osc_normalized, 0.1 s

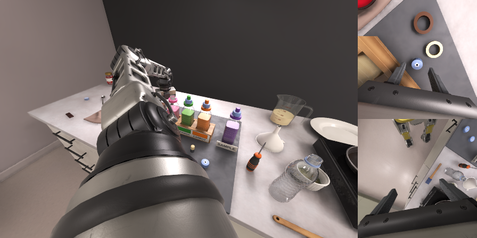R 340 -71 381, 0 0 -100, 0 100 0, 110. L 176 744 56, 0 0 -100, 100 3 0, 58. Base. Head 74 37. Camera 65 84 462, 22 77 -60, 96 -28 0

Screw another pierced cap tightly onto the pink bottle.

[0.000, 0.000, 0.000, 0.000, 0.000, 0.000, -1.00, 0.001, 0.000, -0.008, -0.001, 0.001, 0.006, -0.06, 0.000, 0.000, 0.000, 0.000, 0.000]
